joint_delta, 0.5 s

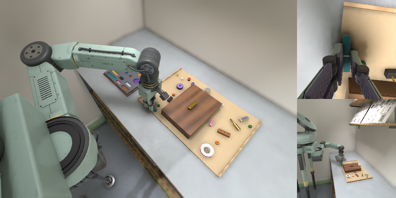R joints -89 99 81 135 -103 -90 -148, 537 116 34, 0 0 -100, 98 20 0, 11. Torso joints 592. Base. Camera 330 -181 587, 32 48 -81, 81 -59 -3

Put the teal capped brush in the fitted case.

R492508473492476485511489 B500500500
